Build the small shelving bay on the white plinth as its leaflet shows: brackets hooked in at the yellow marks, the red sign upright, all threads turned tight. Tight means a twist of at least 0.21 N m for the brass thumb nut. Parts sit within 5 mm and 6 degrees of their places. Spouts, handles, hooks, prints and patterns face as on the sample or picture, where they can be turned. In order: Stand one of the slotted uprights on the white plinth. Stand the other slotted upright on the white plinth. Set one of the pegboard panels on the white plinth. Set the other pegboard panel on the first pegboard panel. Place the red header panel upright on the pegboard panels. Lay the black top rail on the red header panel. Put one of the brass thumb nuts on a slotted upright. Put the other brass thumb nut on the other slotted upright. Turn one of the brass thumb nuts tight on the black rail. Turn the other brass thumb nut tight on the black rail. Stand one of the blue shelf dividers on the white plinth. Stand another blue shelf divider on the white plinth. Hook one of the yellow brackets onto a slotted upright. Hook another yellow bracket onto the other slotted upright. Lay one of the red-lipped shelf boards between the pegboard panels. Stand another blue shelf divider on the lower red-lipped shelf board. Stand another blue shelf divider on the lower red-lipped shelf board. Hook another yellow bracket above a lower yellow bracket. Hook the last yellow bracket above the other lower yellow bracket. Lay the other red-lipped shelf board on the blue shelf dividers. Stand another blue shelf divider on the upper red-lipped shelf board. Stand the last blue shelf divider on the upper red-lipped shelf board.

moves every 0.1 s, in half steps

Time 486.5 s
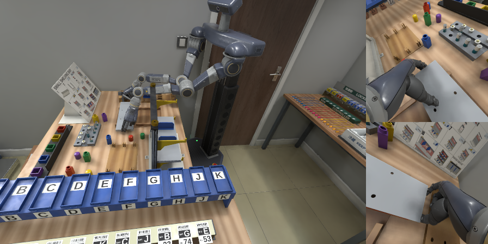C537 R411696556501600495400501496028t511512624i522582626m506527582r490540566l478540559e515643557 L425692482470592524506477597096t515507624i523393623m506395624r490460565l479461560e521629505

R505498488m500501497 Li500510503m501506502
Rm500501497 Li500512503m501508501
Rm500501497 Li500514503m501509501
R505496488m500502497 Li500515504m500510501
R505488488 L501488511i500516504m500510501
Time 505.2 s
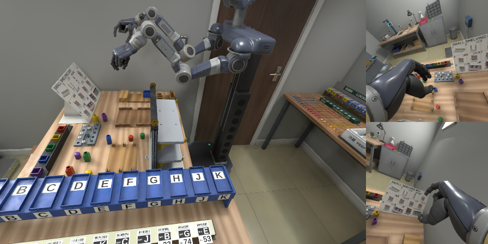C537 R412573545462591486408463509036t515511624i523582626m506540564r490540566l478540559e515587547 L427591475479597515584510553018t515470625i523437625m506437625r490460566l479461560e512601496

B526484487
B519489490
B512493494
hold
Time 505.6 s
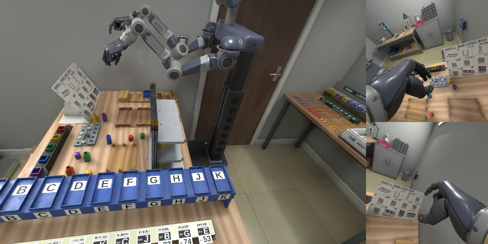C537 R402572555461591487408462512036t515511624i523582626m506540564r490540566l478540559e506587554 L415590485480597516586510550018t515470625i523437625m506437625r490460566l479461560e500601503

hold
hold
hold
hold
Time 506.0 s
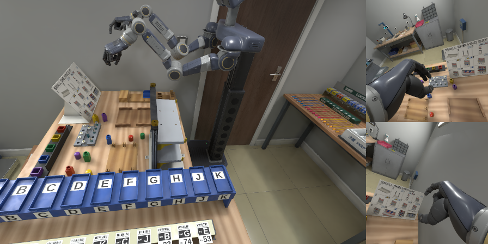C537 R404572554461591487408462512036t515511624i523582626m506540564r490540566l478540559e506587554 L417590484479597516586510550018t515470625i523437625m506437625r490460566l479461560e500601503

hold
R500500504
hold
hold
